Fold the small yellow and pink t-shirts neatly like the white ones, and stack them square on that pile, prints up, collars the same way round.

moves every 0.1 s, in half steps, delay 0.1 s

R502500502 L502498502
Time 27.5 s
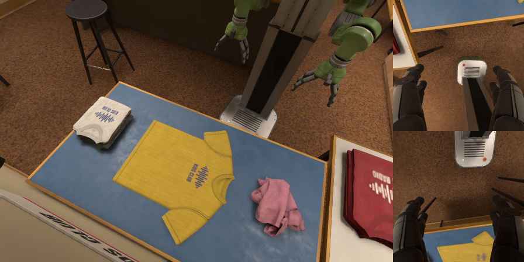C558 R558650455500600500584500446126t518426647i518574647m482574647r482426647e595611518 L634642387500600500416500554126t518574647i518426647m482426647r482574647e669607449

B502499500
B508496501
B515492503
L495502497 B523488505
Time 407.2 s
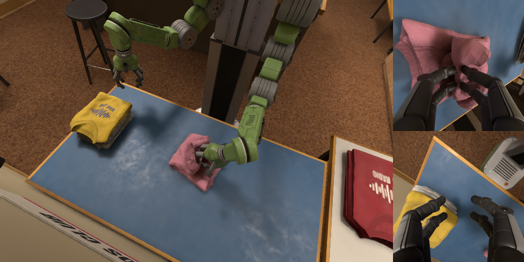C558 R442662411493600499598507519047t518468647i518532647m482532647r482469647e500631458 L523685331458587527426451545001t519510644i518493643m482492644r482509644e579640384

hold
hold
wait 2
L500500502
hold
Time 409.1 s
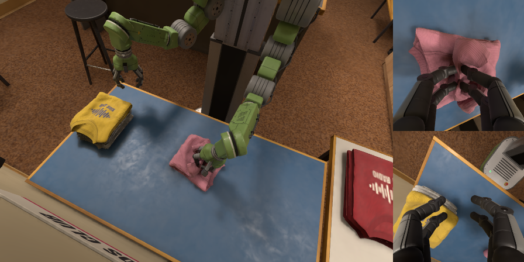C558 R442662411493600499598507519047t518468647i518532647m482532647r482469647e500631458 L523686328473595516419468549001t519510645i518492644m482492644r482509644e576639385

L504500501492500488500t500507502r500508502
L504500501492500488500t499512502i500485503m500486502r500514502
L504500501492500488500t499504500i500494501m500494501r500506501
L504500501494500489500t500506500i500493500m500493500r500508500
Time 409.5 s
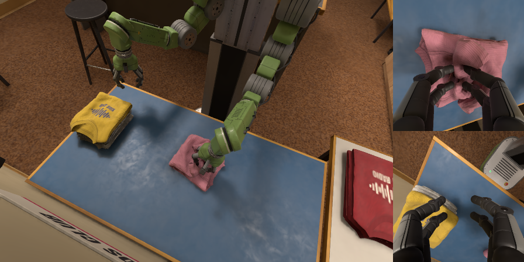C558 R442662411493600499598507519047t518468647i518532647m482532647r482469647e500631458 L524686327481598511417478551019t519518647i518483647m482483646r482517646e574638386

L504500499494500489500t500502500i500498500m500498500r500502500
L504500499492500488500t500506500i500494500m500494500r500506500
L506502499492500488500t500502500i500497500m500497500r500502500
L506502499493500486500t500506500i500493500m500493500r500507500
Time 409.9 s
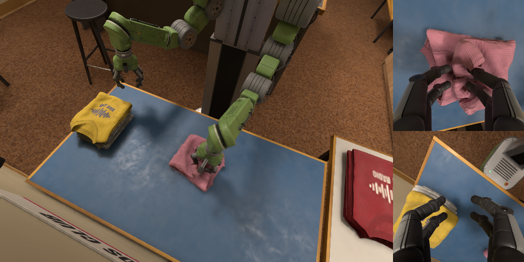C558 R442662411493600499598507519047t518468647i518532647m482532647r482469647e500631458 L525686327490599506415488552031t518524647i518477647m482477647r482523646e573638387

L507500497491500486500r500505500
L509498496487500483500
L513500495486500479500
L516500493487500477500
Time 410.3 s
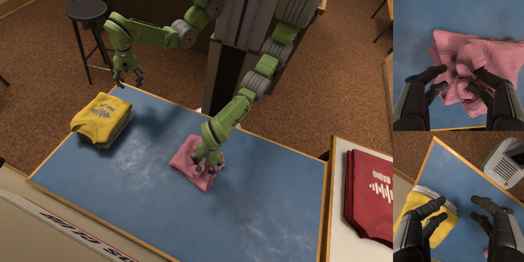C558 R442662411493600499598507519047t518468647i518532647m482532647r482469647e500631458 L527687326501600499415501552043t518529647i518470647m482470647r482529646e571637388

L518502492487500477500
L520502490488500479500
L520502490489500483500
L523502487494500491500
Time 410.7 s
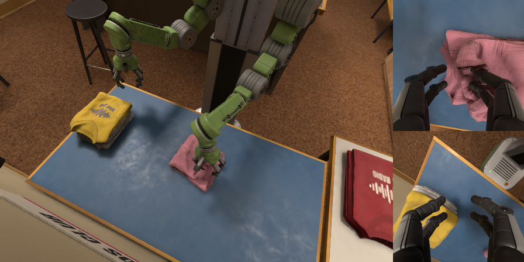C558 R442662411493600499598507519047t518468647i518532647m482532647r482469647e500631458 L531687324517598490416520551044t518530647i518470647m482470647r482530646e569636389

L527502487
L530502486498500498500
L530504486
L530502484
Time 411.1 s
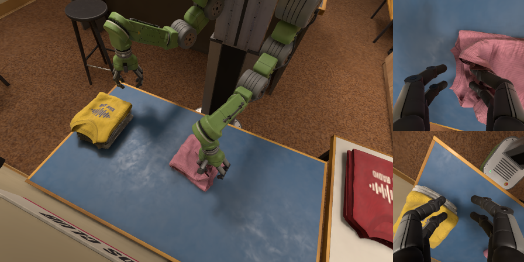C558 R442662411493600499598507519047t518468647i518532647m482532647r482469647e500631458 L536688320522597487417525550044t518530647i518470647m482470647r482530646e570637389

L530502484498500498500
L528502485
L527500487
L525494489
